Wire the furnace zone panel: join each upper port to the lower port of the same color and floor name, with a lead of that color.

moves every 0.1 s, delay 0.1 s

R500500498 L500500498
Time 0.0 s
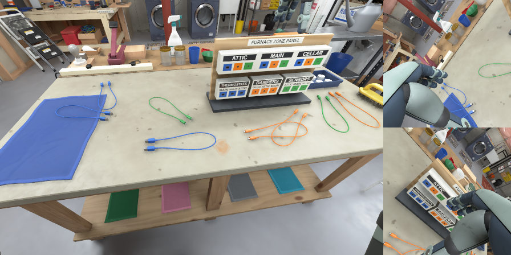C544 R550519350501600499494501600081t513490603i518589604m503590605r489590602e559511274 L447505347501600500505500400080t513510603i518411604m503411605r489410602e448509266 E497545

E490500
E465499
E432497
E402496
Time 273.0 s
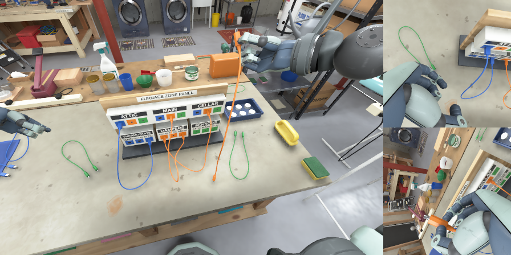C548 R521534339405484526506574567003t515527590i516547592m505538553r491536547e615548272 L402581319582557493546428448019t514483590i514438591m505464563r492466556e417515262 E492549

R508524532
R509521534
R509518536
R510516537
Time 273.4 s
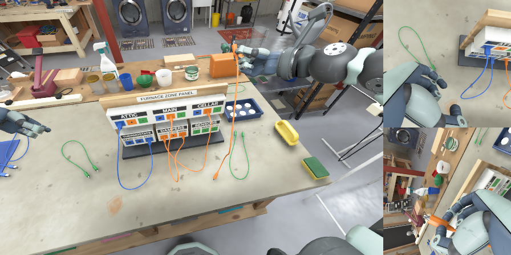C548 R524545354405484526506574567003t515527590i516547592m505538553r491536547e615552276 L402581319582557493546428448019t514483590i514438591m505464563r492466556e417515261 E492549

R510514538
R510511538500500500500
R509510535499500500500
R507512529
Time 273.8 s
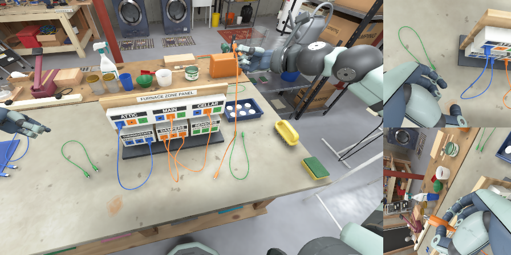C548 R528551372405484525506574567003t515527590i516547592m505538553r491536547e611552282 L402581319582557493546428448019t514483590i514438591m505464563r492466556e417515261 E492549

R502515514498500500500
R497520498495500500500
R491524481493500501500
R487528468492500501500
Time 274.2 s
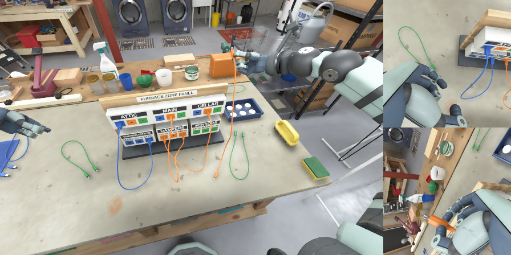C548 R528559376405486526505578562003t515527590i516547592m505538553r491536547e608552286 L402581319582557493546428448019t514483590i514438591m505464563r492466556e417515261 E492549

R485529462492500501500
R484530460491499501500
R483533461491499500500t502506498i501495497e507513494
R482534464491499500500t501505498i500496497
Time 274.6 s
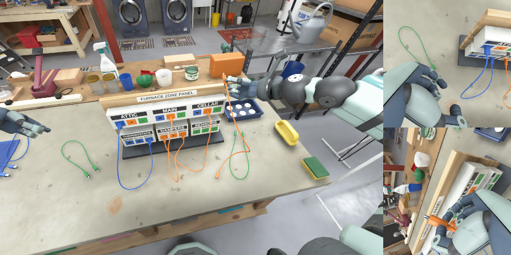C548 R522573360405488527504586552003t515527590i516547592m505538553r491536547e613557282 L402581319582557493546428448019t514483590i514438591m505464563r492466556e417515261 E492549

R480535467490499501500t501505498
R478536469489500501500
R477538471489499501500i501496498
R476538473489499501500
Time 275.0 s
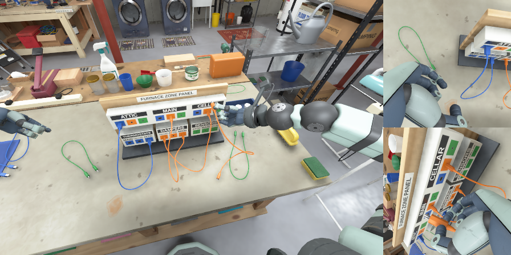C548 R513589346405491529503593537003t516527590i515547591m505538553r491536547e614561281 L402581319582557493546428448019t514483590i514438591m505464563r492466556e417515261 E492549

R476539474488499501500
R477539475489499501500
R476539478489499501500
R474540481488499501500
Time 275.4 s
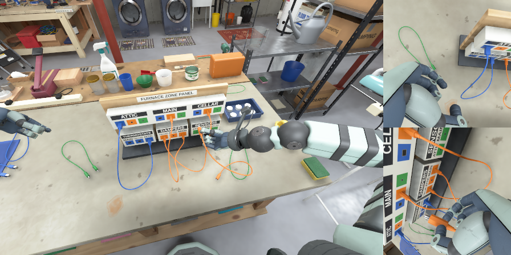C548 R503607335404495528501598521003t516527590i516547592m505538553r491536547e610563288 L402581319582557493546428448019t514483590i514438591m505464563r492466556e417515261 E492549

R473542487488499501500e475515529
R473542492488500501500e471519529
R473541497489500501500e470520527
R475540502490499500500e470519524
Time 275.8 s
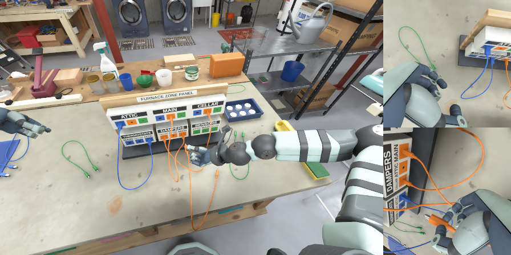C548 R491625330404499528499600502003t516527590i516547592m505538553r491536547e599569300 L402581319582557493546428448019t514483590i514438591m505464563r492466556e417515261 E492549

R479535510492499500500i501495497e471520519
R483530518494500501500i500496498e474518515
R487525526
R491522532499500500500
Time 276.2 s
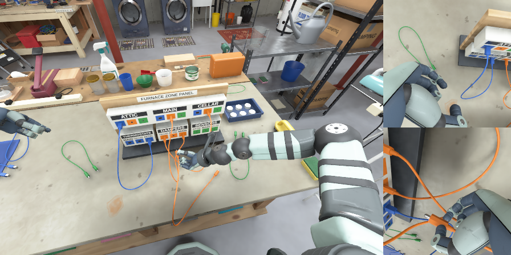C548 R481641336404501528498600491003t516527590i515547591m505538553r491536547e587578308 L402581319582557493546428448019t514483590i514438591m505464563r492466556e417515261 E492549

R493519534
R493516534
R494512529t499505498i501495498
R496508523t499506497i501494497
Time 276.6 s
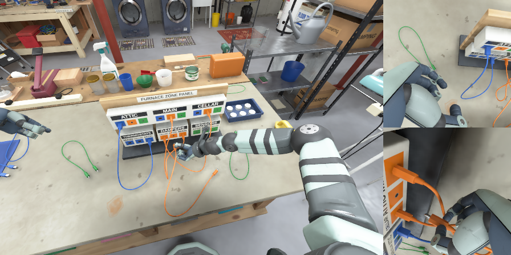C548 R477649351404501527498600490003t516527590i515547592m505538553r491536547e577583312 L402581319582557493546428448019t514483590i514438591m505464563r492466556e417515261 E492549

R498504515t500505498i501495498m500500499
R500501508t500505498
R501500503
R501499500m500500501
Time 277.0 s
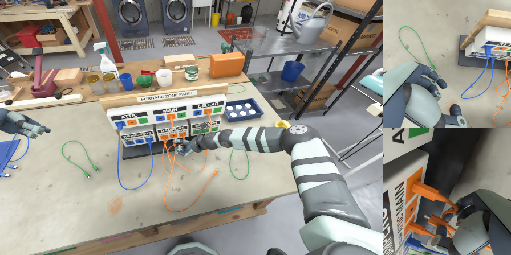C548 R476651358404501527499600490003t515527590i515547592m505538553r491536547e572585314 L402581319582557493546428448019t514483590i514438591m505464563r492466556e417515261 E492549

hold
hold
hold
hold
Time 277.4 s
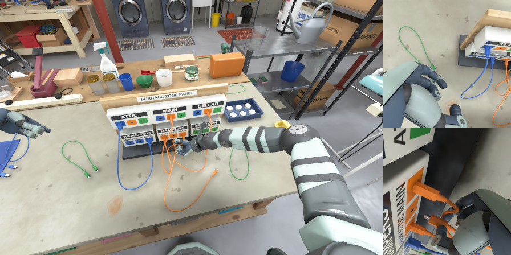C548 R476651358404501528499600490003t515527590i516547592m505538554r491536547e572585314 L402581319582557493546428448019t514483590i514438591m505464563r492466556e417515261 E492549

hold
R502499500
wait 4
R500499500
R500499502500500501500
R500499503500499502500
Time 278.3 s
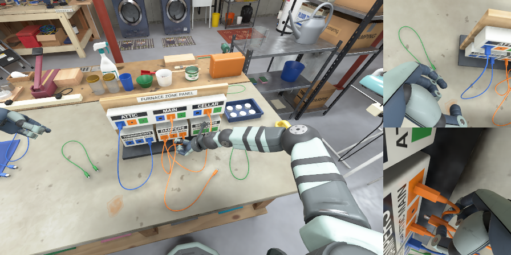C548 R476651358404501528499600490003t515527590i516547592m505538554r491536547e572585314 L402581319582557493546428448019t514483590i514438591m505464563r492466556e417515261 E492549

R501499504500499502500
R500499504
R500499504500500501500
R499499503
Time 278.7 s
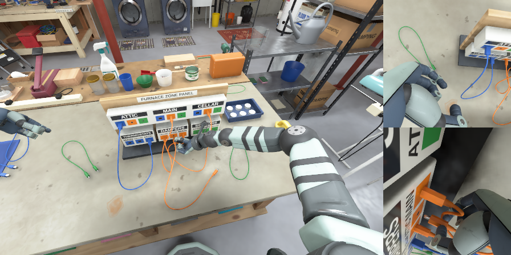C548 R476651360404499527497599490003t515527590i516547592m505538554r491536547e571586314 L402581319582557493546428448019t514483590i514438591m505464563r492466556e417515261 E492549

R500499502
R500499502
hold
R500499501
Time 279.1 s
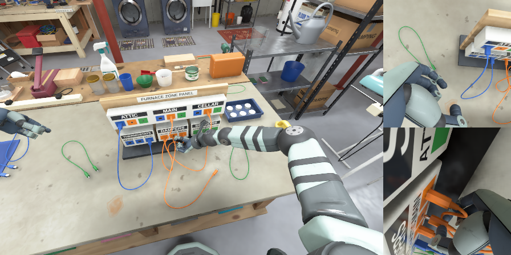C548 R476651362404499527496599490003t515527590i516547592m505538554r491536547e570586314 L402581319582557493546428448019t514483590i514438591m505464563r492466556e417515261 E492549

R501499502
R501499502
R500499502t501506498i501494497
R500499503t501507497i501493496m500500499
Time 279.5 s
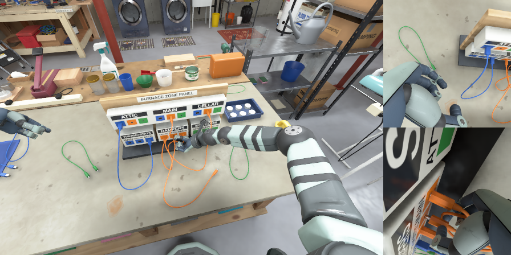C548 R475651363404499527496599490003t514527590i516547592m505538554r491536547e569586314 L402581319582557493546428448019t514483590i514438591m505464563r492466556e417515261 E492549

R500499504t501508497i501492496
R501500500t501509496i502491495
R501499499t502510496i502490495
hold
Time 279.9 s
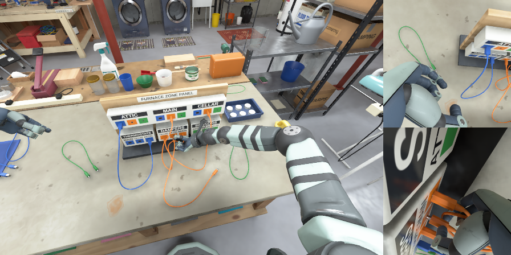C548 R475651363404499527496599490003t514527591i515547592m505538553r491536547e569586315 L402581319582557493546428448019t514483590i514438591m505464563r492466556e417515262 E492549

hold
Ri502490494
hold
Rt501512495i502489494
